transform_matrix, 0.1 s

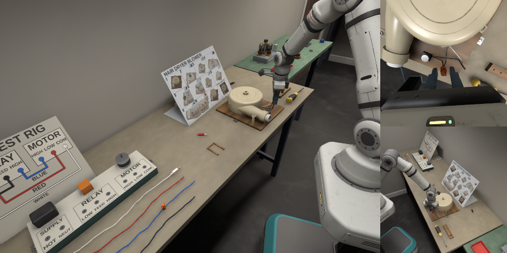R 338 -410 79, 0 0 -100, 7 -100 0, 29. Base. Camera 395 580 701, 31 -70 -64, -94 -33 -8
matrix: 0.998 0.070 -0.002 0.338 0.070 -0.998 0.003 -0.410 -0.002 -0.004 -1.000 0.079; gripper: 0.029
base: 0.000 0.000 0.000

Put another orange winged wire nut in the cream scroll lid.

matrix: 0.998 0.069 -0.002 0.338 0.069 -0.998 0.004 -0.409 -0.001 -0.004 -1.000 0.086
